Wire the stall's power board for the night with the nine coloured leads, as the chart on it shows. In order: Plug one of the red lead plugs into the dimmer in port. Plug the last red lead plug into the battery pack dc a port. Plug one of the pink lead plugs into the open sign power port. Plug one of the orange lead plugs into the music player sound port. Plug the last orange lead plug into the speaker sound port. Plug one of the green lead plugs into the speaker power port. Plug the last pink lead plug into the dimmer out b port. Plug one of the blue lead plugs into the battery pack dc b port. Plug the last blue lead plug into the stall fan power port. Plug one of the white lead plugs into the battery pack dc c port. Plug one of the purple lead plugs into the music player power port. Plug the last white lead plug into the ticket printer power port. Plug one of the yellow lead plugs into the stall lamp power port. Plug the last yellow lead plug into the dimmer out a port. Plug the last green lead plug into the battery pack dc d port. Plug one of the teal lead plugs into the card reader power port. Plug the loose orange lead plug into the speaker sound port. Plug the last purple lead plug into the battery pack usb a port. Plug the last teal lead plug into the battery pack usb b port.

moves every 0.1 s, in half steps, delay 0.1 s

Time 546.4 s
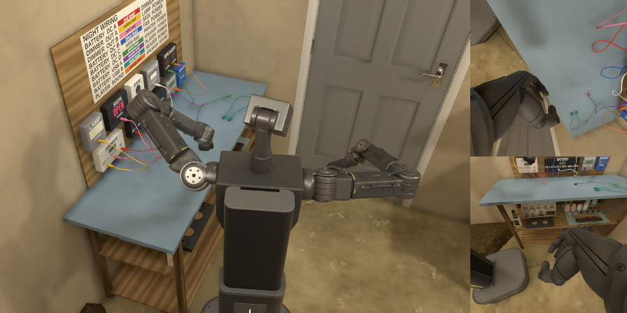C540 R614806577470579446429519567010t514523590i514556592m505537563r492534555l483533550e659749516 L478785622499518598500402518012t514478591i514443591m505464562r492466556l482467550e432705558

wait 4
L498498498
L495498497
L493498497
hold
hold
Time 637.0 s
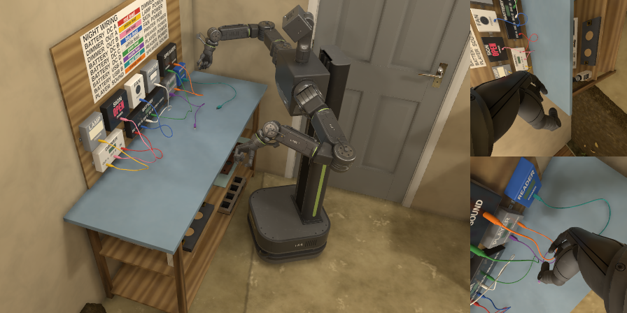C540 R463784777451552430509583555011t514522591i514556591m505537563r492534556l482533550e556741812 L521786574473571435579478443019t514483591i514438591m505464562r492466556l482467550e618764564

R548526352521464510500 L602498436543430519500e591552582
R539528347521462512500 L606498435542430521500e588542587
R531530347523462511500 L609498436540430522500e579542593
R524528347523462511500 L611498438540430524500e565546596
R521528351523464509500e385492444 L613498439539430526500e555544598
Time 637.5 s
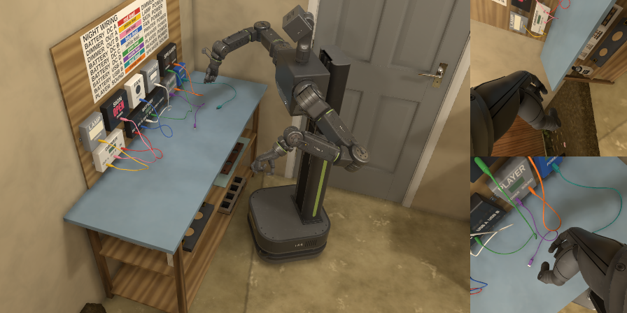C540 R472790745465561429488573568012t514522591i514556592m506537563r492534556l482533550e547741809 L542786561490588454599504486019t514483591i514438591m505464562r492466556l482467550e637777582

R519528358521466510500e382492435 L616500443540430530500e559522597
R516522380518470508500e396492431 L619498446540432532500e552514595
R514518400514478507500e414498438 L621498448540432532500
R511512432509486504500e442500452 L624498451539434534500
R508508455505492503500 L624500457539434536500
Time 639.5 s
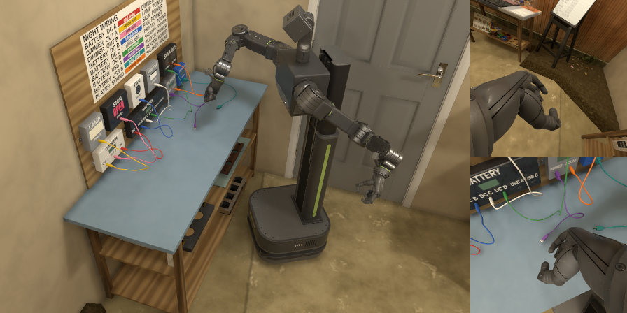C540 R477797711479571432464559573012t514522591i514556592m506537563r492534556l482533550e519740793 L634789538419559494473472592019t514483591i514438591m505464562r492466556l482467550e656784632

hold
L504500501502496502500
L500500500
L500500500
hold
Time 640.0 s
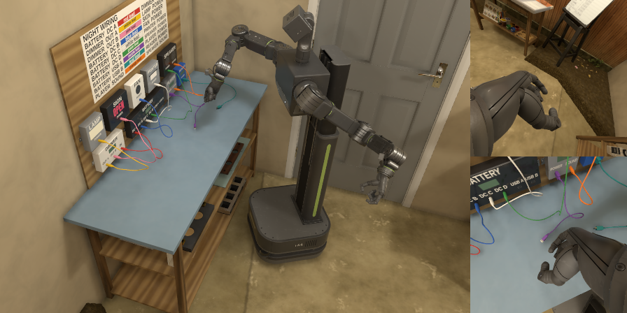C540 R477797711479571433464558573012t514522591i514556592m505537563r492534556l482533550e519740793 L637789538417555491468466588019t514483591i514438591m505464562r492466556l482467550e656783633

hold
hold
R498500500 L498500500
hold
L498502502
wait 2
L500500500
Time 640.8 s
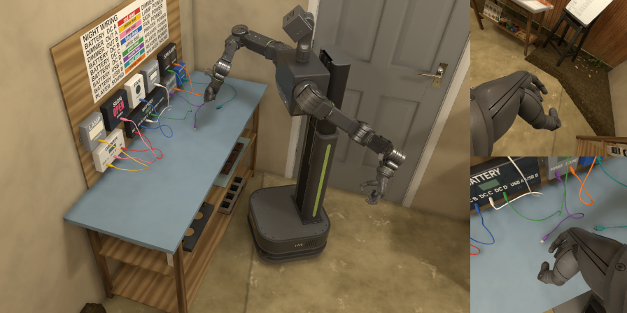C540 R476797711479571433464558573012t514522591i514556592m506537563r492534556l482533550e519740793 L636789539417556491468466588019t514483591i514438591m505464562r492466556l482467550e656783633

hold
B500501497
B500503488
B501506475
B501509462
B501512450
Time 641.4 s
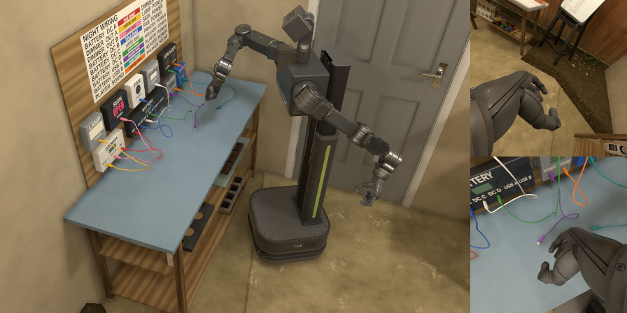C540 R478797716476571434468559574012t514522591i514556592m506537563r492534556l482533550e523740794 L629789535417556495472466590019t514483591i514438591m505464562r492466556l482467550e654784630

B502514441
B502516434
B502517428
B502518425
B503518425
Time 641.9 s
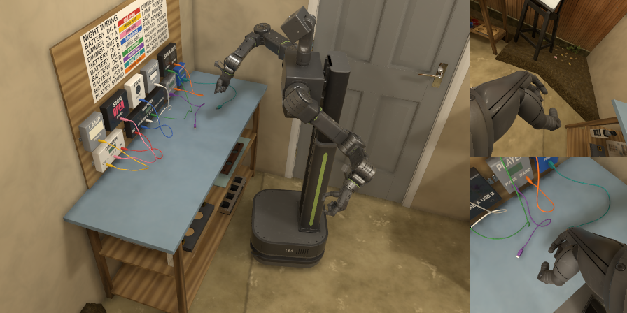C540 R489797736460571441486558580012t514522591i514556592m505537563r492534556l482533550e550740801 L591789524418556516495466594019t514483591i514438591m505464562r492466556l482467550e640783611

B502518428
B502516432
B502514439
B502512448
B501510459
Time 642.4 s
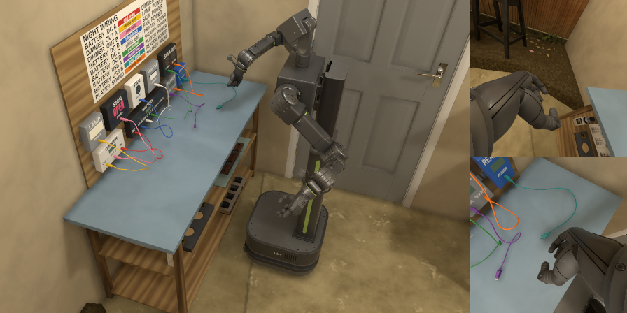C540 R504797754447571453507558581012t514522591i514556592m506537563r492534556l482533550e581740801 L550789522425556536519466592019t514483591i514438591m505464562r492466556l482467550e618783594

B500507472
B500504485
B500501494
B500500494
B500500487
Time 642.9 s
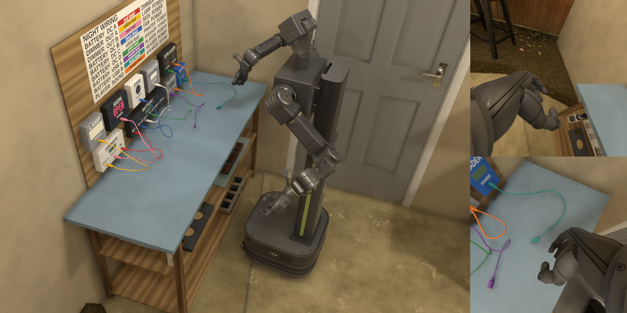C540 R510797758444571458513558580012t514522591i514556592m506537563r492534556l482533550e592740799 L538789524428556541526466590019t514483591i514438591m505464562r492466556l482467550e610783589

B499500480
B499500473
B498500466
B498500459
B498499453
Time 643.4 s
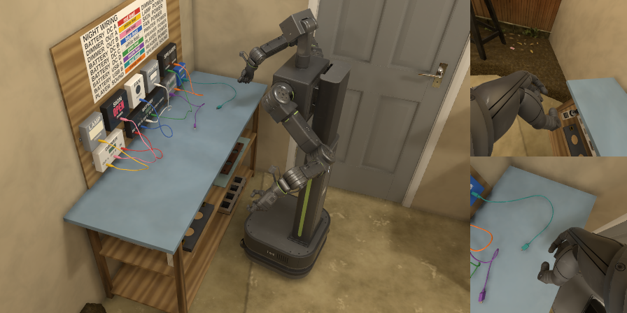C540 R520797766440571463521558578012t514522591i514556592m506537563r492534556l482533550e603740798 L524789530432556548535466587019t514483591i514438591m505464562r492466556l482467550e603783588

B498499447
B498500442
B498500437
B497500433
B497500428
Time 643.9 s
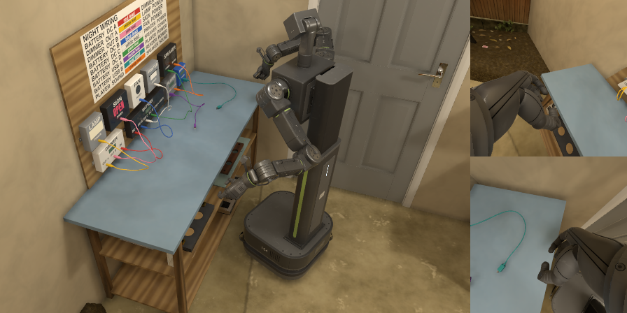C540 R544797780433571477537558572012t514522591i514556592m506537563r492534556l482533550e631740794 L498789549444556562553466578019t514483591i514438591m505464562r492466556l482467550e588783588

B497500425
B497499422
B497499420
B497500418
B496500416
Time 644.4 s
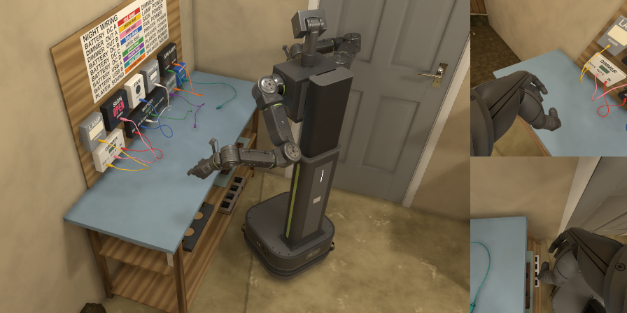C540 R580797789429571498557559558012t514522591i514556592m506537563r492534556l482533550e667740778 L469789582465556575573466559019t514483591i514438591m505464562r492466556l482467550e567783593

B496500416
B497500416
B497500417
B497499418
B497499420
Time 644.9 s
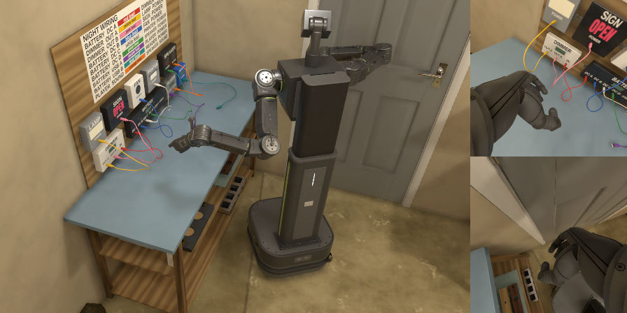C540 R621797787432571520572559537012t514522591i514556592m506537563r492534556l482533550e700740748 L450789625490556583588466533019t514483591i514438591m505464562r492466556l482467550e547783604

B497500423
B496500426
B497500429
B497500433
B498500438
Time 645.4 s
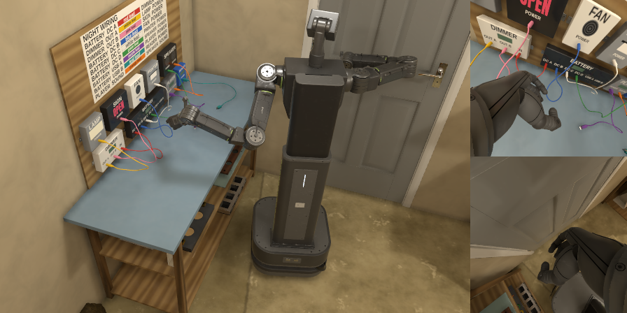C540 R655797774440571538580559516012t514522591i514556592m506537563r492534556l482533550e720740714 L446789666514556582594466507019t514483591i514438591m505464562r492466556l482467550e533783620

B498499443
B498499448
B498500454
B498500461
B499500467
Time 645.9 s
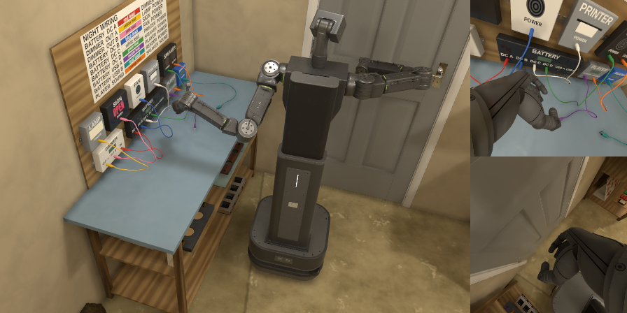C540 R676797760449571549581559499012t514522591i514556592m505537563r492534556l482533550e729740687 L450789696530556578593466489019t514483591i514438591m505464562r492466556l482467550e525783634

B499500474
B499500481
B499500488
B500500494
hold
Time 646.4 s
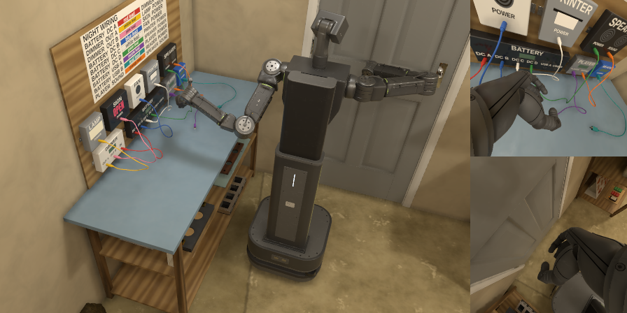C540 R684797753453571553581559493012t514522591i514556592m506537563r492534556l482533550e730740674 L453789707536556575592466481019t514483591i514438591m505464562r492466556l482467550e523783640

hold
hold
hold
L496502491501494496500
L491504477502488489500
L480506457506474480500
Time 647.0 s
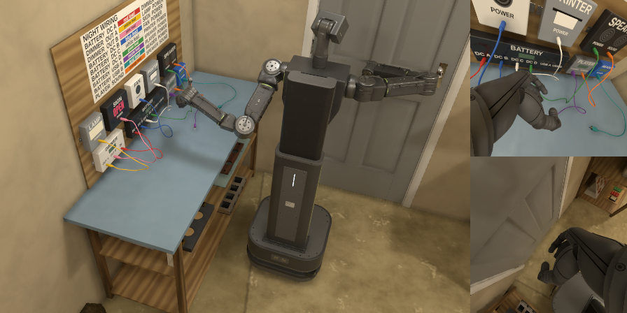C540 R684797753453571553581558493012t514522591i514556592m506537563r492534556l482533550e730740674 L452789707535555575592465482019t514483591i514438591m505464562r492466556l482467550e523783640

L472510441508464472500
L464514422510450461500
L457516411510442455500
L454520406512436452500
L450524409514432452500
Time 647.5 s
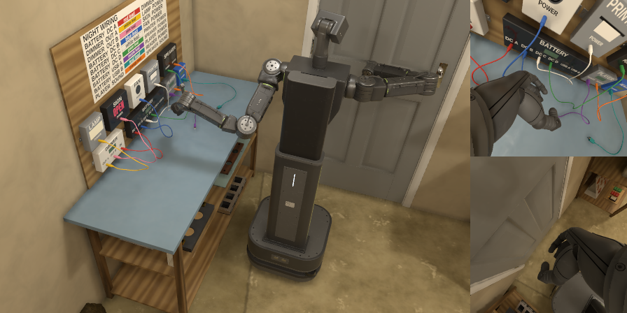C540 R684797753453571553581559493012t514522591i514556592m506537563r492534556l482533550e730740674 L446791694524544587584446504019t514483591i514438591m505464562r492466556l482467550e525782638

L450526415514430454500
L449528421514428456500
L449530428515428458500
L449534432513428460500
L446542436510430465500
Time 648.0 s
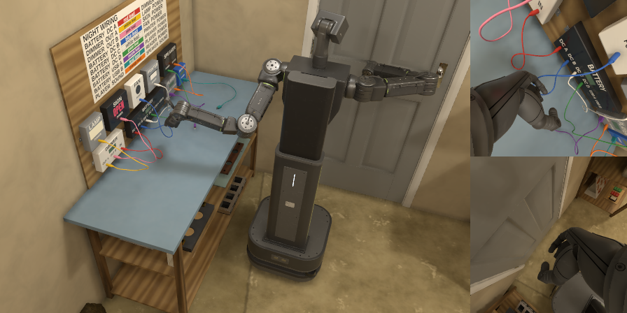C540 R684797753453571553581559493012t514522591i514556592m505537563r492534556l482533550e731740674 L434796677490531594551420532019t514483591i514438591m505464562r492466556l482467550e525779636

L444552443508436472500
L439558458504450481500
L439564477499462488500
L441562501495476495500
L446558523e457520547
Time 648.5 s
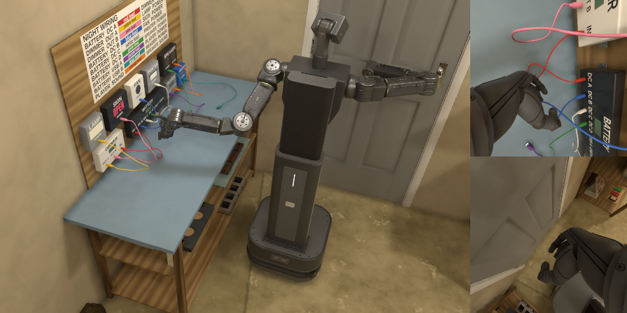C540 R684797753453571553581559493012t514522591i514556592m505537563r492534556l482533550e730740674 L421807665458531585518411541019t514483591i514438591m505464562r492466556l482467550e519778639

L456548539e461530554
L466538547e468526550
L474526541e477516536
L484516530
L491508516
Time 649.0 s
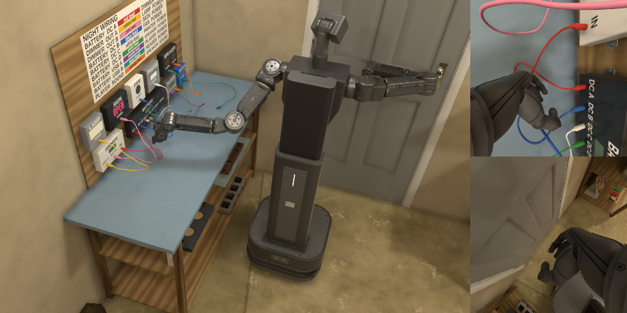C540 R683797753453571553581558493012t514522591i514556592m506537563r492534556l482533550e731740674 L412817672454533582515411544019t514483591i514438591m505464562r492466556l482467550e511783649

hold
hold
hold
L497502505
L494504510
L490508519
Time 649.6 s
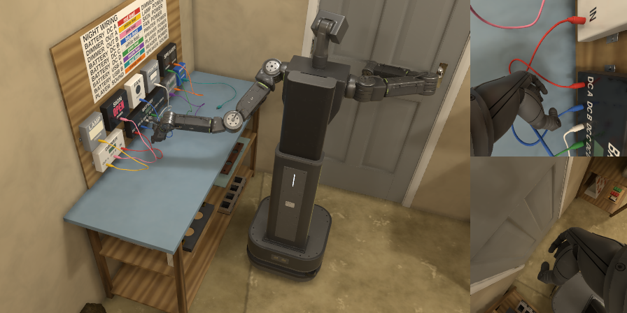C540 R684797753453571553581558493012t514522591i514556592m506537563r492534556l482533550e730740674 L410818674453533582515412544019t514483591i514438591m505464562r492466556l482467550e510783650

L483510526
L479514535498500500500
L477514544
L478514546
L478514546
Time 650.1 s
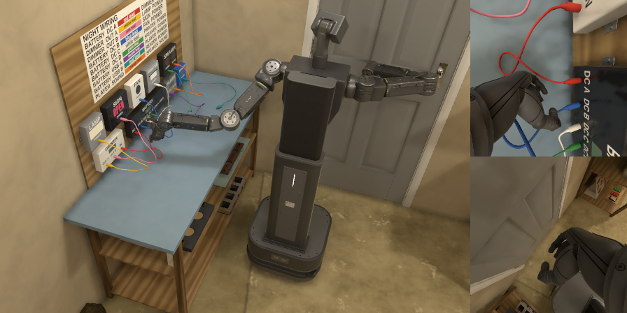C540 R683797753453571553581558493012t514522591i514556592m506537563r492534556l482533550e730740674 L407821680454533582515412545019t514483591i514438591m505464562r492466556l482467550e507783654

L478510540
L479508534
L480504527
L482502519
L486500511
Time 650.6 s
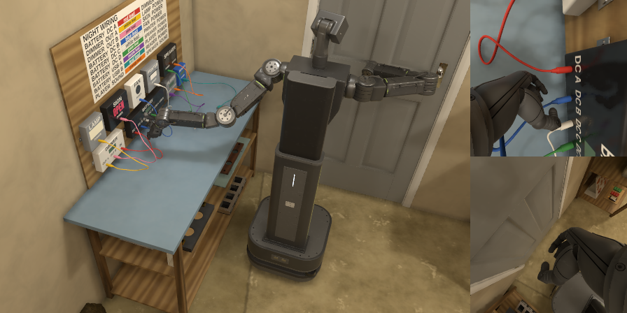C540 R683797753453571553581558493012t514522591i514556592m506537563r492534556l482533550e730740674 L402823689454534582515412545019t514483591i514438591m505464562r492466556l482467550e502783661

L491500506
hold
L498500500
hold
hold
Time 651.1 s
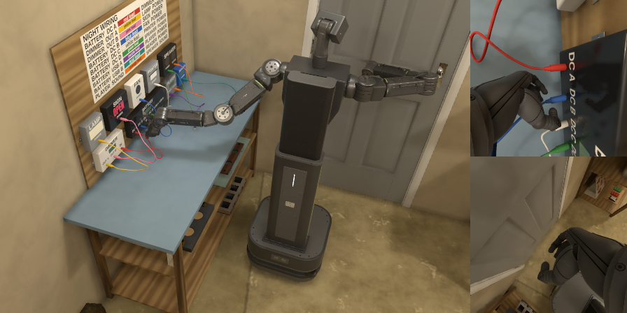C540 R683797753453571553581558493012t514522591i514556592m506537563r492534556l482533550e730740674 L400823690454534582515412545019t514483591i514438591m505464562r492466556l482467550e500782663

hold
Lt500495500i500505500
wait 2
Li500505500
Lt500499500i500505500
Lt500498500
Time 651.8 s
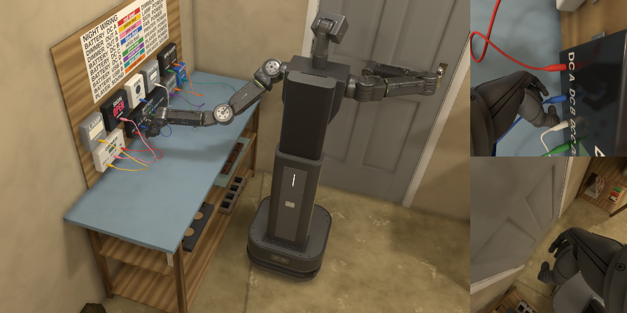C540 R683797753453571553581558493012t514522591i514556592m506537563r492534556l482533550e730740674 L400823690454534582515412545012t514478591i514444591m505464562r492466556l482467550e500782663

Lt501497500i501505500
Lt501497500i501505500
Lt500497500i500505500
Lt500497500i500505500
Lt500497500i501505500
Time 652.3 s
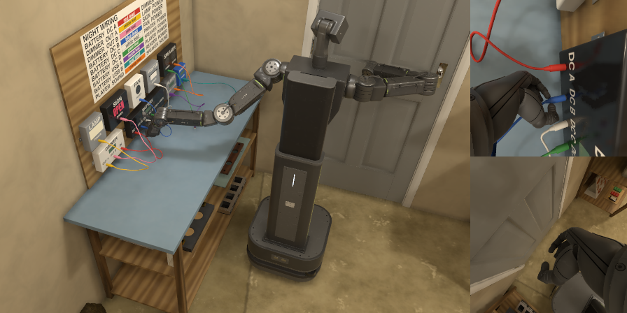C540 R683797753453571553581558493012t514522591i514556592m506537563r492534556l482533550e730740674 L400824690454534582515412545005t515475591i515451592m505464562r492466556l482467550e500782663

Lt500497500i500499500
Lt500499500i500498500
Lt501496497i501505497m500500499r500500499
Ll500500499
Lm500500498r500500498
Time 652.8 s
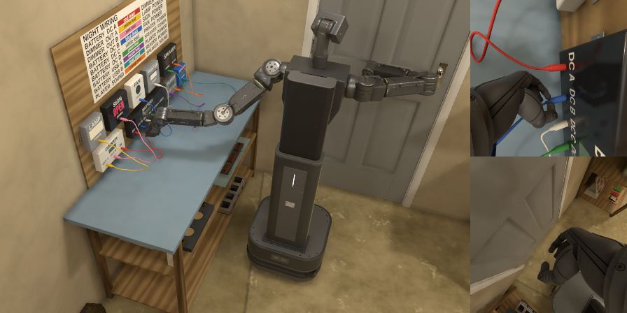C540 R684797753453571553581558493012t514522591i514556592m506537563r492534556l482533550e730740674 L400823690454534582515412545001t515472591i516453592m505464562r492466555l482467550e500782663

Lt500495498l501500498
Lt500494497i500506497m500500498r500499498
Lt500493497i501507497m500500498l501499498
Lt500492497m500500497r500500498
Lt501491496i502508496r500500498l500500498
Lm500500498r500500498l500500498
L497498503t501490495i501510495m500499498r500499498
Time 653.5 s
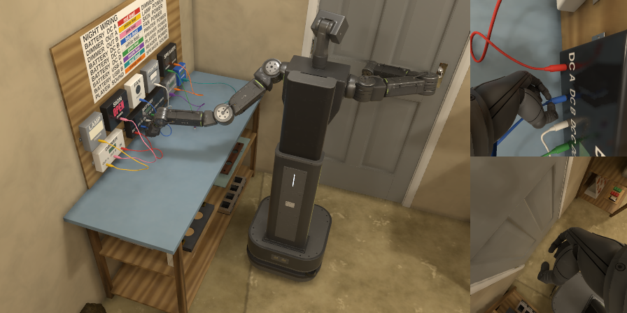C540 R683797753453571553581558493012t514522591i514556592m505537563r492534556l482533550e730740674 L400824690453534582515412545001t515473591i516453592m505463557r492466552l482466547e500782663

L495498503i500510494l500499499
L493498504t501489494i500511493
L489498505t501488493
L487498505t502487493i502512493
L485500507m500501501
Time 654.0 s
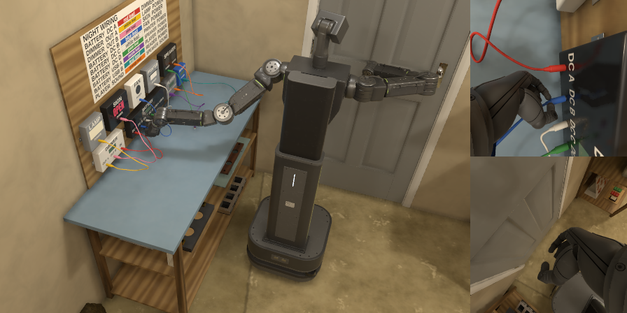C540 R684797753453571553581559493012t514522591i514556592m506537563r492534556l482533550e731740674 L400823690453534582515412545002t514473591i516454592m505463556r492465550l482466545e499781663

L486502509t503486493i502513493
L487500507i502513492
L489500507t505485492i503514491
L489500507
Lt506484492i503516490m500499499
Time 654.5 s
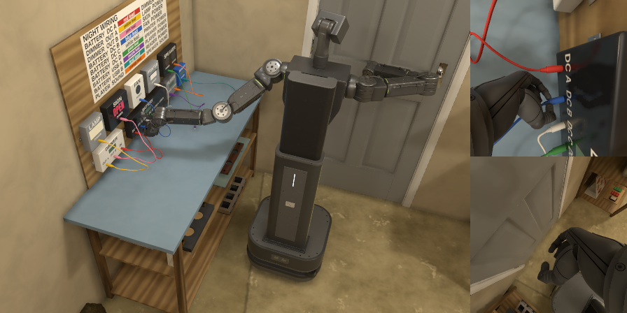C540 R684797753453571553581559493012t514522591i514556592m506537563r492534556l482533550e731740674 L398823690453534582515412545001t512472590i516453592m506464556r492465550l482466545e498780665

L493500506
L497500505t507483491i504517489
L503500503
L507500503t507482490i504518487r500500499
Lt507481489m500500499l500500499
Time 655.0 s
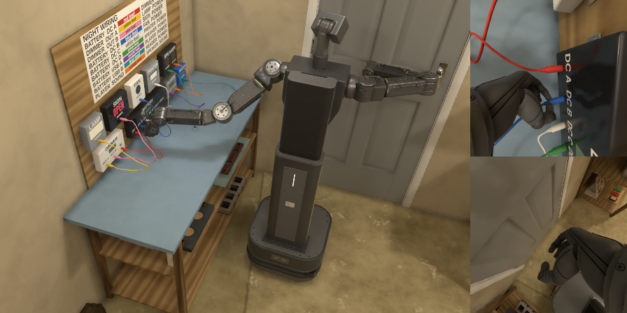C540 R684797753453571553581558493012t514522591i514556592m506537563r492534556l482533550e730740674 L399823690453534582515412545002t512472590i515454592m506463555r492465550l482466545e498781665

Lt506480488i504518485
hold
Lt505479487i505519485r500499499
Lt505481488i504518486m500500499l500499499
Lt504485492i503514490m500500498r500499498
Lt502492496i501508495m500500499r500500499
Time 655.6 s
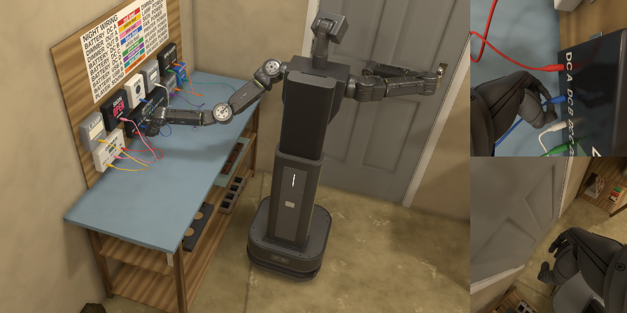C540 R683797753453571553581558493012t514522591i514556592m505537563r492534556l482533550e730740674 L399823691454534582515412545001t514472591i515454592m506463554r492464548l482465544e499781664

Lt499500500i501500500m500500501r500501501l500501501
Lt500501500i500499500l500501501
Lt500502500i500498500
Lt501503500i500498500
Lt500504500i500497500
Lt500508500i499489499m500501503r500500502l501501502
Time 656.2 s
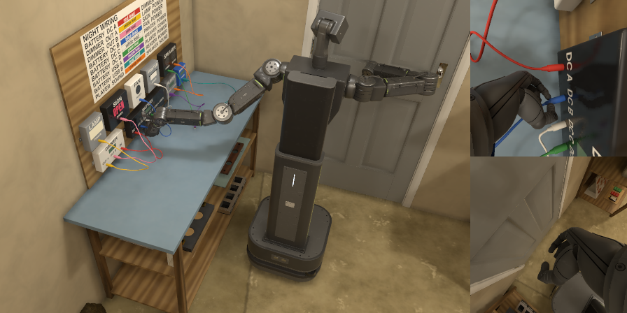C540 R683797753453571553581558493012t514522591i514556592m506537563r492534556l482533550e730740674 L399823691454534582515412545004t514474591i515452592m506463555r492465549l481466544e499781664

Lt499510500i498487499m500500505r500502503l501501503
Lt500506500m500501506r500502503
Lr500501503l500500503
Lm500500503
hold
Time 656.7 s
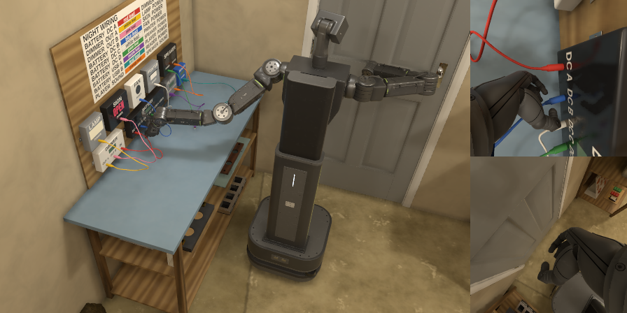C540 R683797753453571553581558493012t514522591i514556592m506537563r492534556l482533550e731740674 L399823691454534582515412545020t514483591i514438592m506464561r492467553l482467548e499781664

Lr500500502l500500501
Ll500500501
L503498497r500499502
L507498494
L514498491
L522496487
L526494480
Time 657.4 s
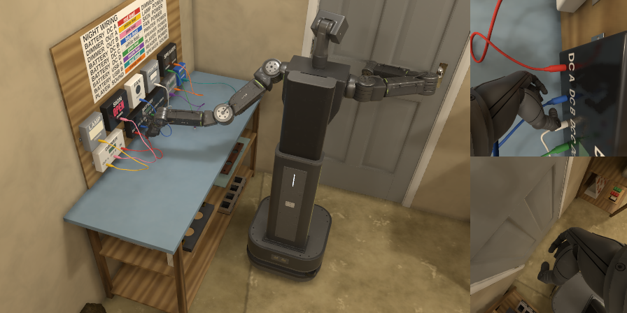C540 R683797753453571553581558493012t514522591i514556592m506537563r492534556l482533550e730740674 L400823690453534582515412545020t514483591i514438592m506463562r492466556l482467550e500782663

L526492471502498502500
L526490461
L524488453
L527482447
L532474441
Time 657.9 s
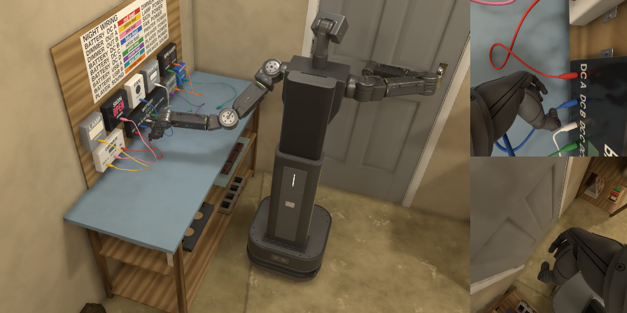C540 R683797753453571553581558493012t514522591i514556592m505537563r492534556l482533550e730740674 L406822683452533582515412544020t514483591i514438592m506463562r492466556l482467550e506784657

L539464438
L548450440
L555436444498502500500t500498499i500502499
L561426453495504505500t500493498i501507498m500500499r500500498l500500499
L566418473485508514500t500498500i500501500m499500500r499500500l500501501
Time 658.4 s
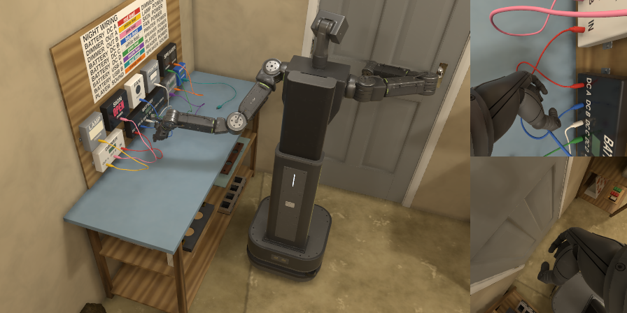C540 R683797753453571553581558493012t514522591i514556592m505537563r492534556l482533550e730740674 L415812670452534581515412545019t514482590i514439591m506463562r492466556l482467550e514783647

L570412500471512525500t501492498i501507498m500500499r500500499l501500500
L571412531457518536500t500501501i500499501m500500501r500500501l500500501
L567422559447522545500t500497500i501505499m500501500r500500499l500500499e562524486
L559442577439524549500t500503501i500497501m500500501r500500501l500500501e548556520
L549460589435524550500e532582552
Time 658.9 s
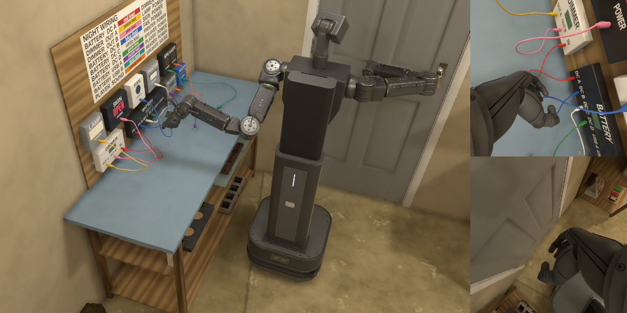C540 R684797753453571553581558493012t514522591i514556592m506537563r492534556l482533550e730740674 L429795673452544576539433564010t514477590i515444590m505464562r492466555l482467549e528782636

L540478593435522550500i499497501l500500501e525590574
L532490595435522550500e526594588
L528500594435524550500e531590598
L522506589433524548500e538584604
L519512584433524546500e545576607
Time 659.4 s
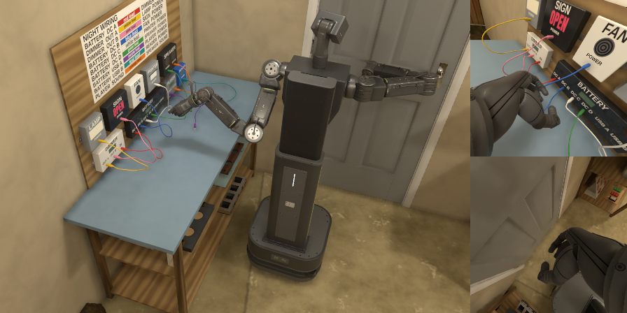C540 R684797753453571553581558493012t514522591i514556592m506537563r492534556l482533550e730740674 L437792691445558560566487574014t514479590i514441591m505463562r492466556l482467550e535800650

L514516579433522546500e552568611
L512516579434516544500e554562621
L510514582439506539500e552554638
L514510579449494526500e545540642
L518504570460484513500e530526633
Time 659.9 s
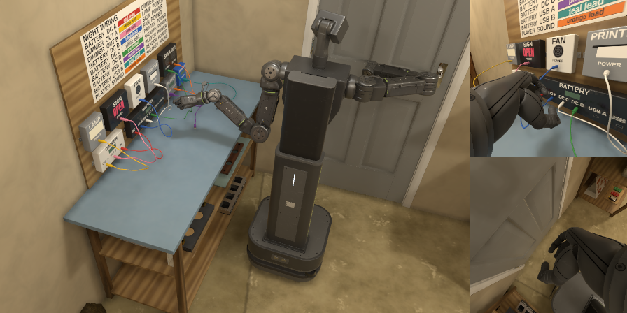C540 R684797753453571553581558493012t514522591i514556592m506537563r492534556l482533550e730740674 L440795707432563538570540559014t514479590i514442591m505463562r492466556l482467550e545814674

L523496556474476502500e520514614
L530490542484472493500e511506600
L538484530489470486500e506500591
L549482524489470480500e510496596
L556480520490470474500e516486615
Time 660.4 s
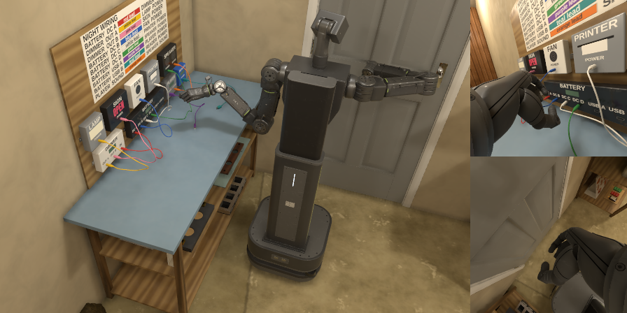C540 R684797753453571553581558493012t514522591i514556592m505537563r492534556l482533550e730740674 L447794717428568514560550563014t514479590i514442591m505463562r492466556l482467550e550817698

L560482519489470468500e525474638
L560484519483472461500e526458650
L558488520477474452500e522444651
L550498521469482444500e519432645
L538510522461490439500e515422636
